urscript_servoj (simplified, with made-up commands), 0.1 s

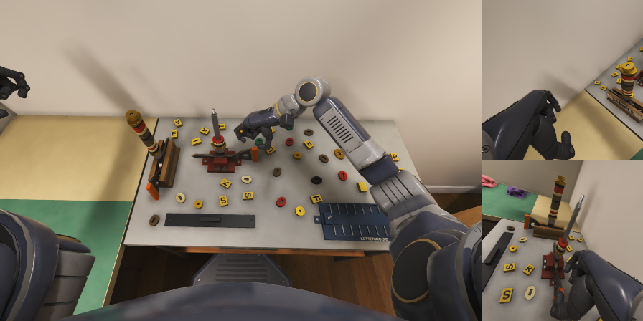R joints 32 49 -65 84 77 -79 -23, 457 -25 883, -29 13 -95, 41 91 0, 24, tips 17 20 106, 17 74 108, 6 43 74, -10 40 66, -21 39 60. L joints 85 73 -46 83 83 -96 -19, 419 499 1079, -1 -9 -100, -98 18 0, 26, tips 16 -19 107, 16 -75 108, 6 -44 74, -10 -40 66, -21 -39 59. Torso joints 569. Base. Head 1 60. Camera 100 3 1414, 50 1 -87, 2 -100 0
right: servoj([0.5602, 0.8585, -1.1315, 1.4658, 1.3379, -1.3714, -0.3945])
right: rq_move(191)
right: set_thumb([0.017, 0.020, 0.106])
right: set_index([0.017, 0.074, 0.108])
right: set_middle([0.006, 0.043, 0.074])
right: set_ring([-0.010, 0.040, 0.066])
right: set_little([-0.021, 0.039, 0.060])
left: servoj([1.4878, 1.2758, -0.8010, 1.4530, 1.4456, -1.6829, -0.3301])
left: rq_move(187)
left: set_thumb([0.016, -0.019, 0.107])
left: set_index([0.016, -0.075, 0.108])
left: set_middle([0.006, -0.044, 0.074])
left: set_ring([-0.010, -0.040, 0.066])
left: set_little([-0.021, -0.039, 0.059])
set_torso([0.569])
set_base([0.000, 0.000, 0.0000])
set_head([0.0159, 1.0469])

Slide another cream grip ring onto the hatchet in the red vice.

right: servoj([0.5434, 0.8777, -1.1411, 1.4155, 1.3975, -1.4211, -0.5518])
right: set_thumb([0.016, 0.020, 0.106])
right: set_index([0.017, 0.075, 0.108])
right: set_middle([0.006, 0.044, 0.073])
right: set_little([-0.022, 0.039, 0.059])
left: rq_move(188)
left: set_thumb([0.016, -0.019, 0.108])
left: set_index([0.017, -0.075, 0.108])
set_base([0.000, 0.000, 0.0002])
